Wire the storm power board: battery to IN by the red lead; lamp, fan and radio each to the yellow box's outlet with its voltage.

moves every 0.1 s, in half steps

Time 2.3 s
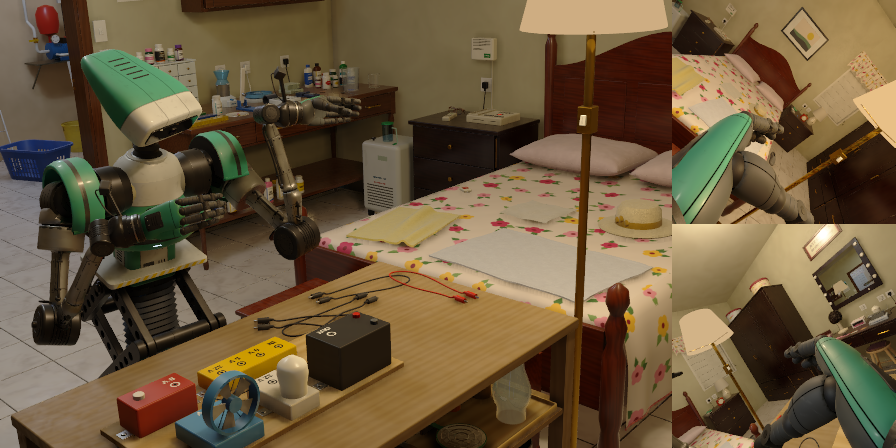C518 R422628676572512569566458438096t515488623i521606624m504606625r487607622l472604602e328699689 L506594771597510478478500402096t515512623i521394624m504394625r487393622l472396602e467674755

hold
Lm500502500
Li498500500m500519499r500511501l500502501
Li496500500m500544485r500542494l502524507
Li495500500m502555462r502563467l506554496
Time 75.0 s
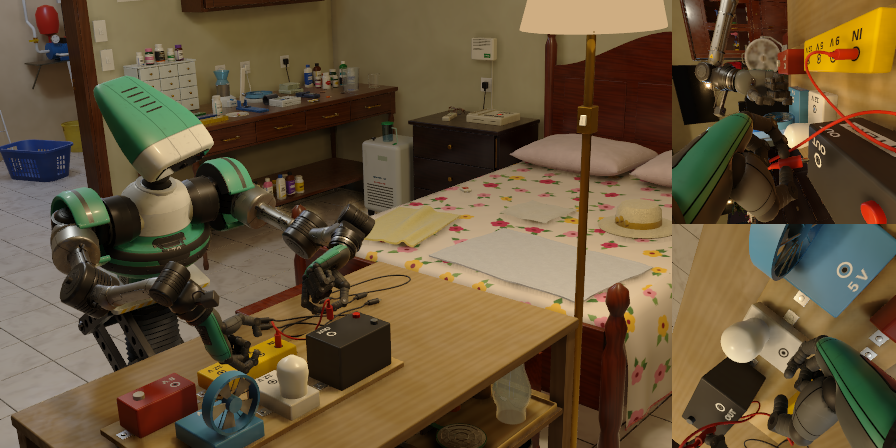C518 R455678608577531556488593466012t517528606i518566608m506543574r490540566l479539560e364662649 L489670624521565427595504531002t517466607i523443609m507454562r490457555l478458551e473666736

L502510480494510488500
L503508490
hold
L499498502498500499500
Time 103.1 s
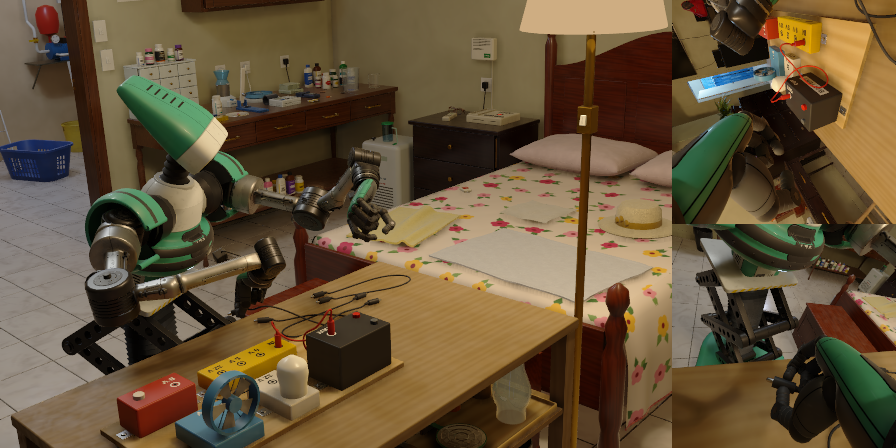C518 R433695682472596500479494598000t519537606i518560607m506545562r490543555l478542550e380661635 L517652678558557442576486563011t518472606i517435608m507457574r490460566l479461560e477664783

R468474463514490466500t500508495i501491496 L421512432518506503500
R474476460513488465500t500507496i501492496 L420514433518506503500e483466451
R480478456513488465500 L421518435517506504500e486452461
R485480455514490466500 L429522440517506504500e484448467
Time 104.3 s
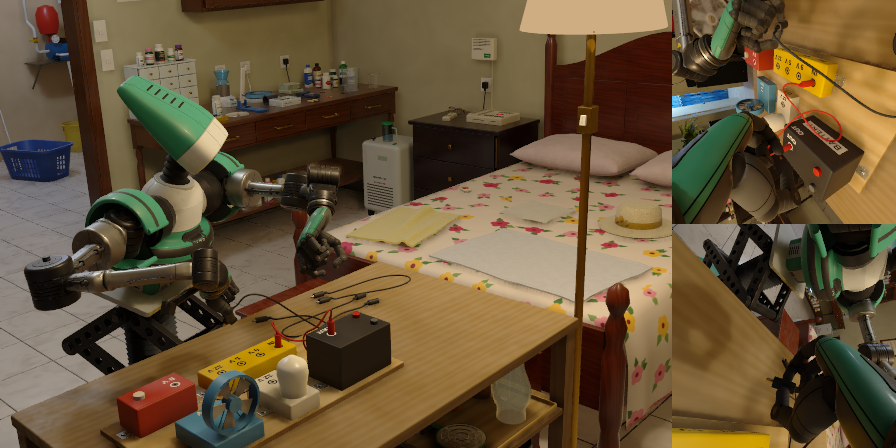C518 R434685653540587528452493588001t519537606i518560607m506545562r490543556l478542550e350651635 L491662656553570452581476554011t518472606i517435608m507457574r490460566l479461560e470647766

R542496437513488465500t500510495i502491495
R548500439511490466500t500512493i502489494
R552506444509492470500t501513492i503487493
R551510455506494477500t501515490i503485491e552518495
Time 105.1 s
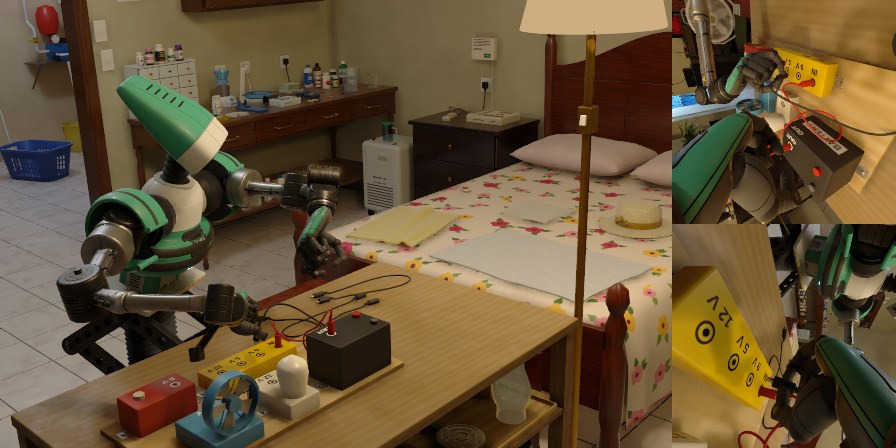C518 R452687636561567542443500582000t518537606i518560608m506545562r490543556l478542550e367657633 L491662656553570452581476554011t518472606i517435608m507457574r490460566l479461560e470647766

Rt501512493i502488493
Rt500508496i501492496m500500499r500501499
Rr500501500
Rm500500501
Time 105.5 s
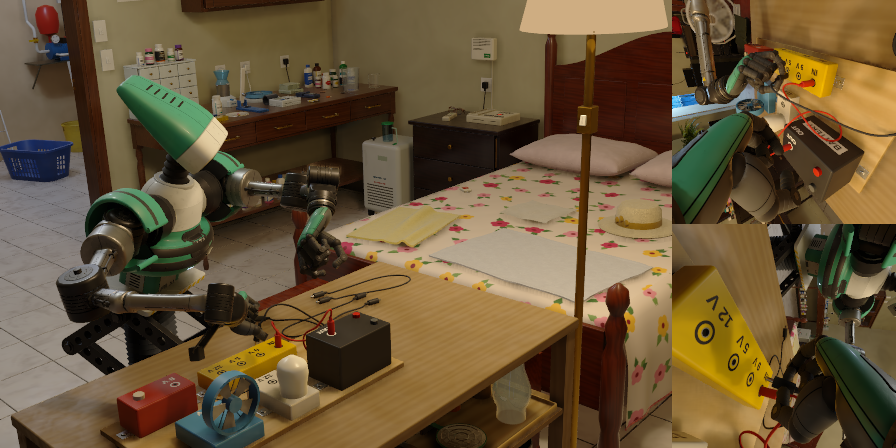C518 R452687636561567542443500582000t518537606i518560608m506545561r490543555l478542550e366657633 L491662656552570452581476554011t518472606i517435608m507457574r490460566l479461560e470647766

Rm500500501
R500500500501498498500
R500502500507492490500
R503506500513486482500
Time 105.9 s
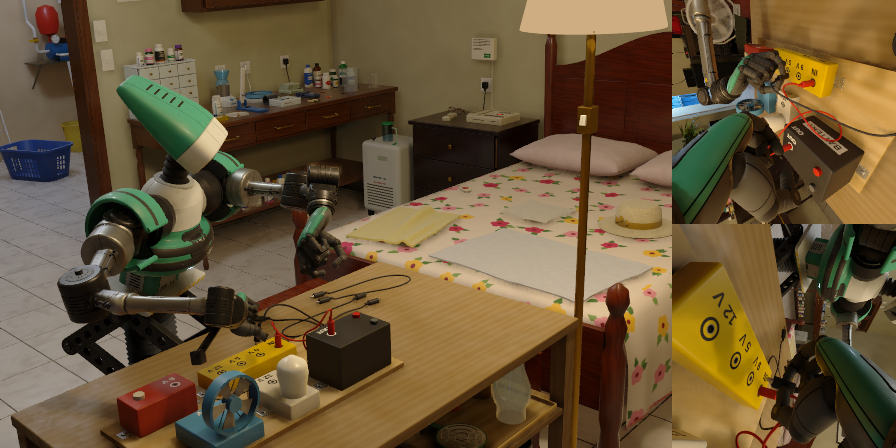C518 R452687636562563546440500580000t518537606i518560608m506545562r490544556l478542550e367658633 L491662656553570452581476554011t518472606i517435608m507457574r490460566l479461560e470647766

R503512500513486482500
R503516500510488485500
R502514501
R502512501502496497500
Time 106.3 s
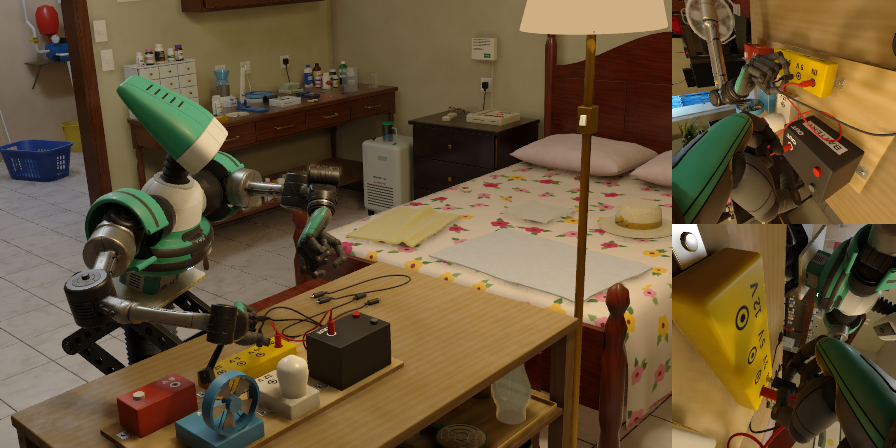C518 R453690636564554554435501576001t518537606i518560608m506545562r490544556l478542550e370660634 L491662656552570452581476554011t518472606i517435608m507457574r490460566l479461560e470647766

R500508500501498498500
R500506500
R500504500
hold
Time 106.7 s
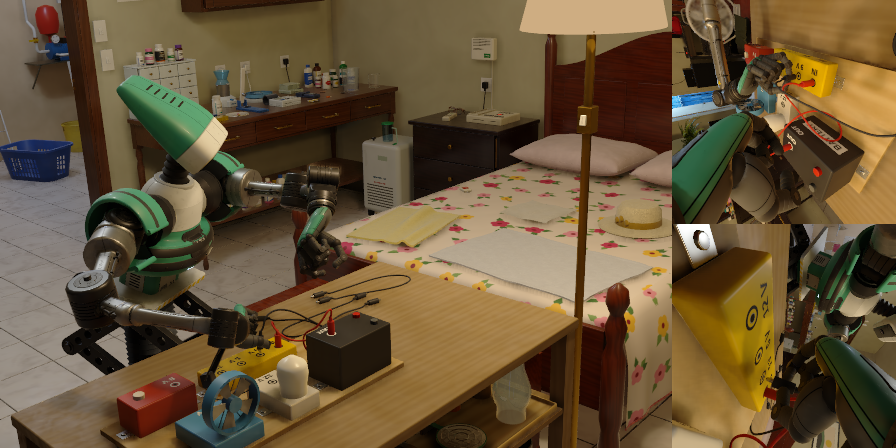C518 R453691636564554555434500575001t518537606i518560608m506545562r490544556l478542550e370661634 L491662656553570452581476554011t518472606i517435608m507457574r490460566l479461560e470647766

hold
hold
hold
R499498502
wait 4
R500502500
R502506501
R502508501
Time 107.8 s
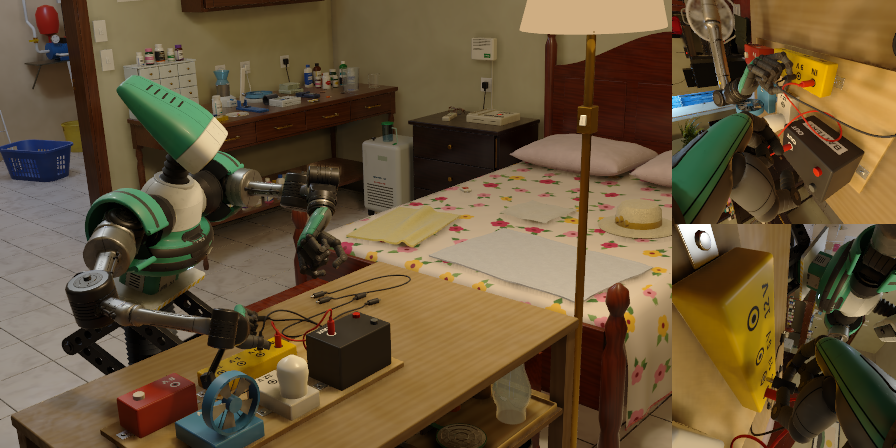C518 R453691636564554555434500575001t518537606i518560608m506545562r490544556l478542550e370661634 L491662656553570452581476554011t518472606i517435608m507457574r490460566l479461560e470647766

R500508500
R500506500
R498508499t501508496
Rt502510494i502490494
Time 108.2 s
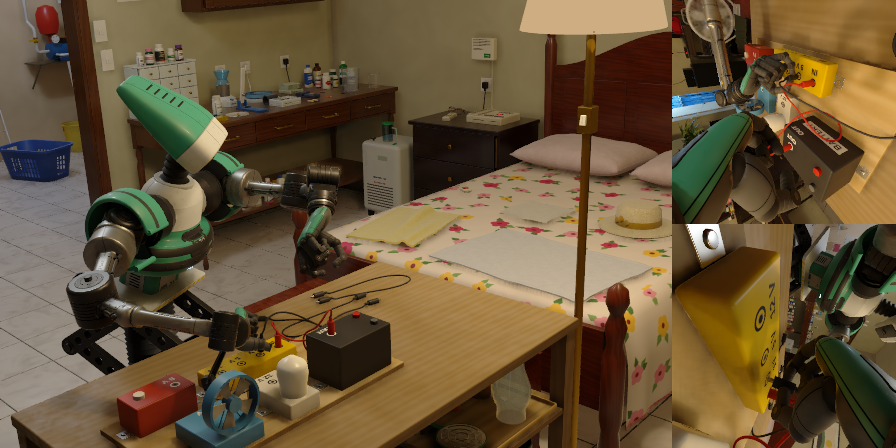C518 R453693637564553555434501575001t518537606i518560608m506545562r490544556l478542550e370662634 L491662656553570452581476554011t518472606i517435608m507457574r490460566l479461560e470647766

R495506497t502512493i502488493
R495504494t503514492i503486492
Rt502516491i503485491
R495504497t503517489i504483489
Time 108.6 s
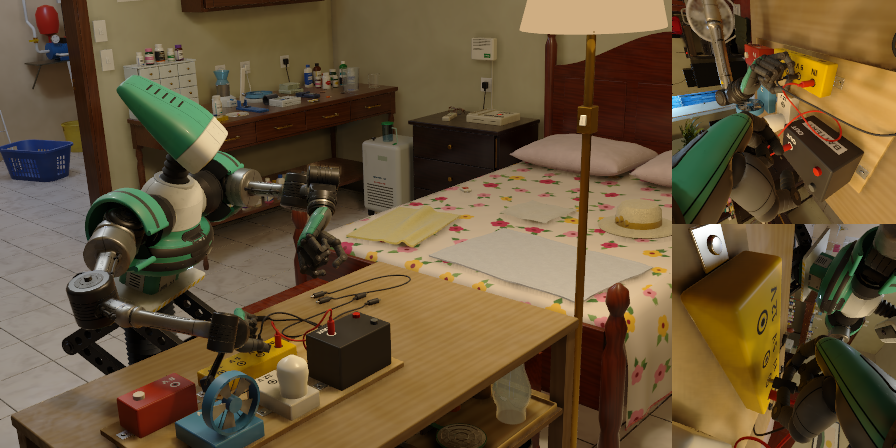C518 R452693636564553555434501575000t518538606i520561608m506545562r490544556l478542550e370662634 L491662657553570452581477554011t518472606i517435608m507457574r490460566l479461560e470647766

Rt503518488i502482488
hold
hold
hold
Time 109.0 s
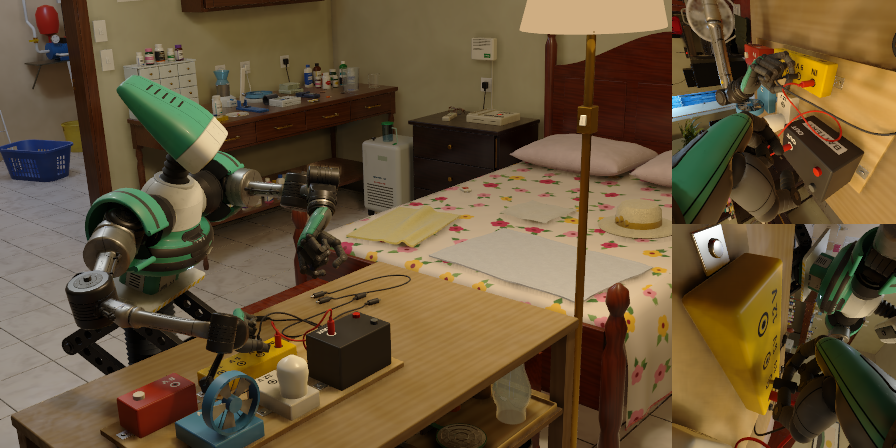C518 R452693636564553555434501575000t517538606i519561608m506545562r490544556l478542550e370662634 L491662656552570452581477554011t518472606i517435608m507457574r490460566l479461560e470647766

hold
R501506496
R499508494
R500510493
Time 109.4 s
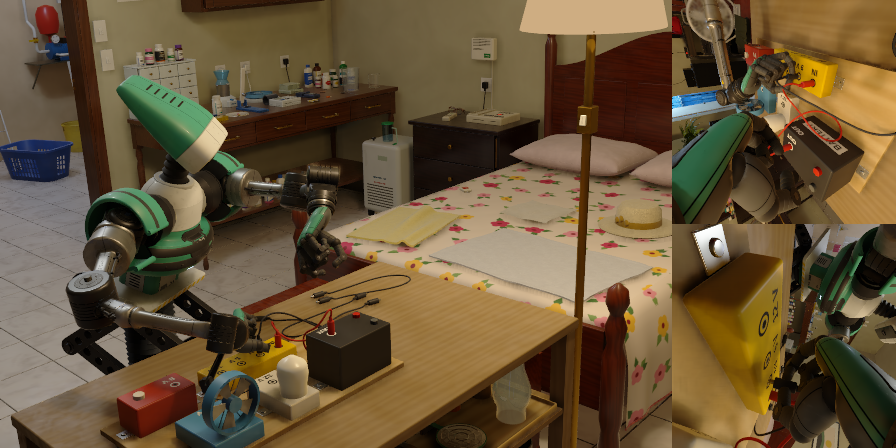C518 R452693636564553555434501575000t517538606i519561608m506545562r490544556l478542550e370662634 L491661657553570452581477554011t518472606i517435608m507457574r490460566l479461560e470647766

R500514493
R502514494
R501516496
hold
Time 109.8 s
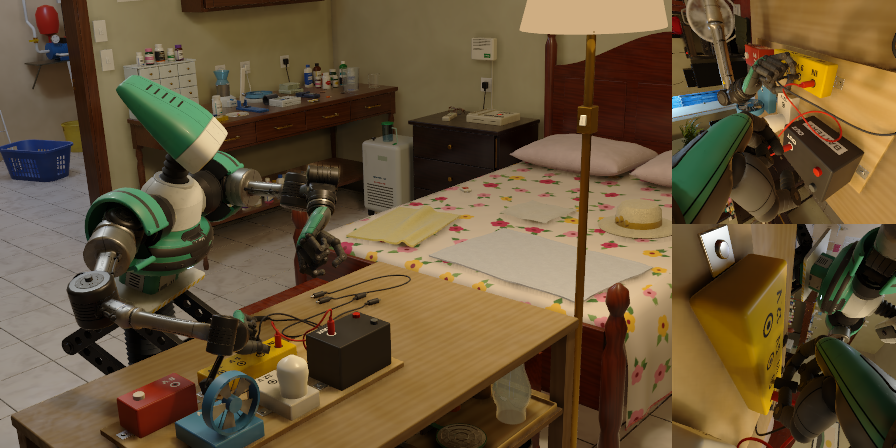C518 R452694636564553555434501575000t516538605i519561608m506545562r490544556l478542550e371662634 L491661657553570452581477554011t518472606i517435608m507457574r490460566l479461560e470647766

Rt506517490
R501510496
hold
hold
